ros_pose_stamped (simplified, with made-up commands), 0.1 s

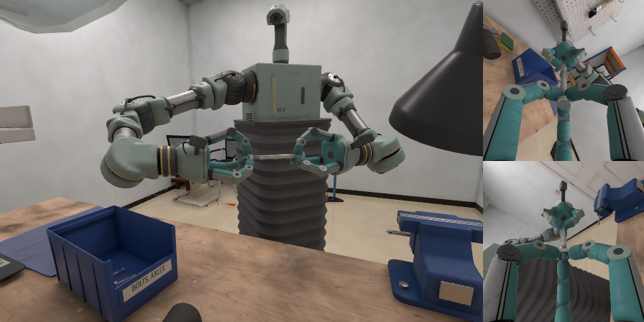R 468 -315 258, 9 100 -4, 0 -4 -100, 13, tips 0 -15 133, 14 8 133, -12 7 134. L 477 -217 254, -9 -100 3, 0 3 100, 4, tips 0 10 132, 9 -4 132, -8 -5 132. Camera 933 -500 354, -92 33 -20, 34 94 -3
right_pose: {position: {x: 0.4676, y: -0.3148, z: 0.2577}, orientation: {x: -0.721, y: 0.032, z: -0.031, w: 0.692}}
right_gripper: {position: 0.0134}
right_thumb: {thumb_x: 0.0000, thumb_y: -0.0149, thumb_z: 0.1332}
right_index: {index_x: 0.0137, index_y: 0.0078, index_z: 0.1332}
right_middle: {middle_x: -0.0116, middle_y: 0.0067, middle_z: 0.1339}
left_pose: {position: {x: 0.4773, y: -0.2171, z: 0.2541}, orientation: {x: 0.695, y: -0.030, z: -0.032, w: 0.718}}
left_gripper: {position: 0.0038}
left_thumb: {thumb_x: 0.0000, thumb_y: 0.0104, thumb_z: 0.1317}
left_index: {index_x: 0.0088, index_y: -0.0044, index_z: 0.1319}
left_middle: {middle_x: -0.0082, middle_y: -0.0045, middle_z: 0.1324}

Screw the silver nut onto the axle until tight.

right_pose: {position: {x: 0.4678, y: -0.3142, z: 0.2578}, orientation: {x: -0.721, y: 0.032, z: -0.031, w: 0.692}}
right_gripper: {position: 0.0000}
right_thumb: {thumb_x: 0.0000, thumb_y: -0.0099, thumb_z: 0.1292}
right_index: {index_x: 0.0057, index_y: 0.0028, index_z: 0.1272}
right_middle: {middle_x: -0.0046, middle_y: 0.0027, middle_z: 0.1269}
left_pose: {position: {x: 0.4773, y: -0.2174, z: 0.2545}, orientation: {x: 0.694, y: -0.030, z: -0.032, w: 0.718}}
left_gripper: {position: 0.0058}
left_thumb: {thumb_x: 0.0000, thumb_y: -0.0064, thumb_z: 0.1160}
left_index: {index_x: -0.0101, index_y: 0.0087, index_z: 0.1129}
left_middle: {middle_x: 0.0098, middle_y: 0.0095, middle_z: 0.1153}
